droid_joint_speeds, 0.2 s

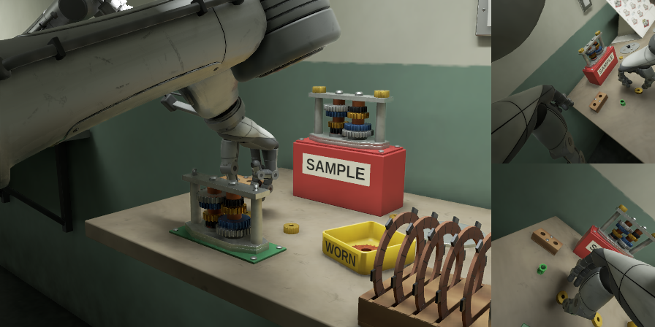R joints 110 11 -87 69 -102 62 -114, 587 259 43, 0 0 -100, 92 39 0, 32, tips 15 27 134, 26 75 135, 7 75 135, -11 43 71. L joints 18 85 20 125 84 -95 37, 500 480 190, 0 0 -100, -100 0 0, 104, tips 9 10 133, 25 -112 135, 6 -113 135, -11 -113 131. Torso joints 506. Camera 236 -559 303, 38 90 -23, 92 -39 -1

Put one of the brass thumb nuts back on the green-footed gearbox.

[-0.01, -0.01, -0.01, -0.01, -0.01, -0.01, 0.00, 0.70, 0.000, 0.000, 0.000, 0.000, 0.000, 0.000, 0.000, 0.000, 0.000, 0.000, 0.000, 0.000, 0.00, 0.00, 0.00, 0.00, 0.00, 0.00, 0.00, 0.00, 0.000, 0.000, 0.000, 0.000, 0.000, 0.000, 0.000, 0.000, 0.000, 0.000, 0.000, 0.000, 0.000]
